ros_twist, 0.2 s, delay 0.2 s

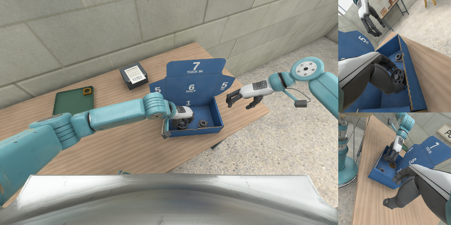R 424 -294 123, 0 2 -100, 17 98 2, 60, tips 15 10 124, 21 84 126, 4 85 125. L 378 -59 48, 1 -2 -100, -43 90 -2, 44, tips 15 -17 124, 22 -77 125, 4 -76 125. Base. Head 0 60. Camera 119 0 594, 50 0 -87, 0 -100 0

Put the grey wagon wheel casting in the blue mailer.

right_twist: {linear: {x: 0.000, y: 0.000, z: 0.000}, angular: {x: 0.00, y: 0.00, z: 0.00}}
right_gripper: {position: 0.060}
right_thumb: {thumb_x: 0.000, thumb_y: 0.000, thumb_z: 0.000}
right_index: {index_x: 0.000, index_y: 0.000, index_z: 0.000}
right_middle: {middle_x: 0.000, middle_y: 0.000, middle_z: 0.000}
left_twist: {linear: {x: 0.000, y: -0.002, z: -0.042}, angular: {x: 0.00, y: 0.00, z: 0.00}}
left_gripper: {position: 0.030}
left_thumb: {thumb_x: 0.000, thumb_y: 0.000, thumb_z: 0.000}
left_index: {index_x: 0.000, index_y: 0.000, index_z: 0.000}
left_middle: {middle_x: 0.000, middle_y: 0.000, middle_z: 0.000}
cmd_vel: {linear: {x: 0.000, y: 0.000}, angular: {z: 0.00}}
head: {pan: 0.00, tilt: 0.00}
